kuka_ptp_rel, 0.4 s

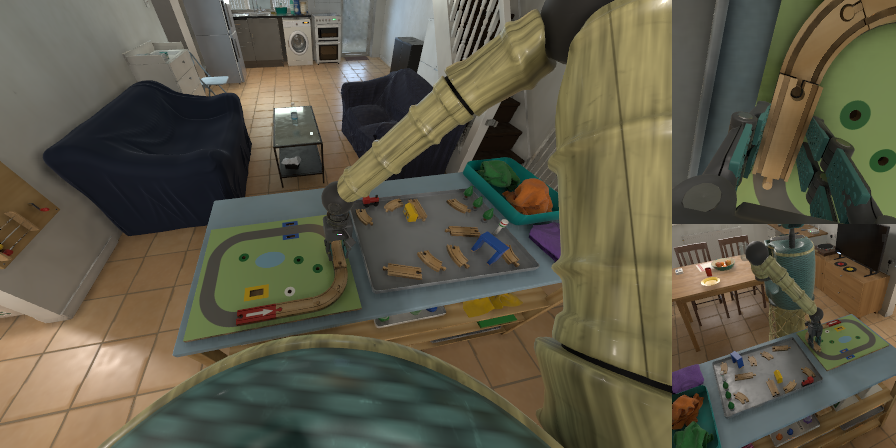R joints 127 7 40 119 -67 -38 68, 572 41 48, 0 0 -100, -27 96 0, 39. Torso joints 574. Base. Camera 130 7 661, 68 6 -74, 9 -100 0

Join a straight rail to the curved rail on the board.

PTP_REL {A1 -0.62, A2 -0.59, A3 -0.65, A4 -0.18, A5 -0.71, A6 0.87, A7 0.55}
GRIP(0.3)
